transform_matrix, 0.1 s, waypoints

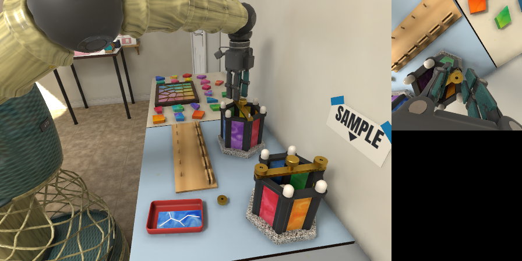R 859 14 175, -1 0 -100, 80 60 -1, 34. Camera 650 -689 480, 7 84 -53, 99 -11 -5
matrix: -0.605 0.797 -0.006 0.859 0.797 0.604 -0.005 0.014 0.000 -0.008 -1.000 0.175; gripper: 0.034

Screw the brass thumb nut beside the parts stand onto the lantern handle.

matrix: -0.794 0.608 -0.004 0.859 0.608 0.794 -0.005 0.013 -0.001 -0.006 -1.000 0.174
